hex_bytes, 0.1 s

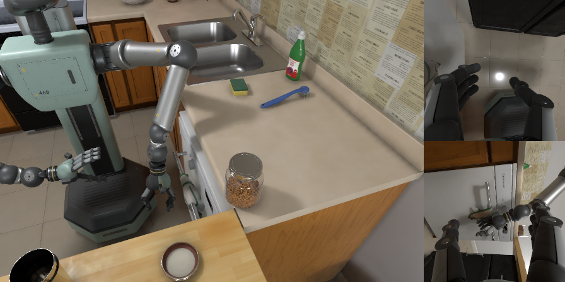R -446 818 728, 95 10 31, 10 -99 3, 126, tips 0 -76 145, 23 74 147, 0 74 147, -23 74 147. L -208 929 624, -4 93 -38, -95 -15 -27, 57, tips 0 37 145, 23 -33 147, 0 -38 147, -23 -38 147. Camera 1590, 0 68 73, 100 0 0

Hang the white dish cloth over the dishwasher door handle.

800800800800800800000800800800800800800800800800800800800800800800800800800841800800800800800800800800800800800800
